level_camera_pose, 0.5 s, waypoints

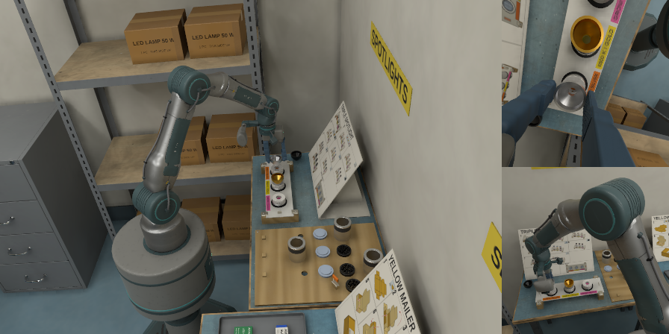R -29 1078 1489, -1 100 -1, -100 -1 1, 49. Base. Camera 1183, -6 60 80, 99 10 0
R493770622499600499400499501049 B500500500

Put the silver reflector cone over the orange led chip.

R493771623499600500400499501044
